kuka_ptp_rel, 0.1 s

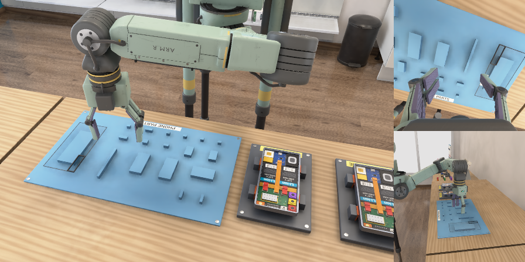R joints -38 108 74 115 67 96 82, 603 -166 930, 0 1 -100, 30 -95 -1, 88. Torso joints 587. Camera 1107 159 1433, -73 -20 -66, -26 97 0

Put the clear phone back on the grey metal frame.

PTP_REL {A1 3.91, A2 -0.10, A3 0.78, A4 -1.84, A5 0.53, A6 -0.04, A7 2.19}
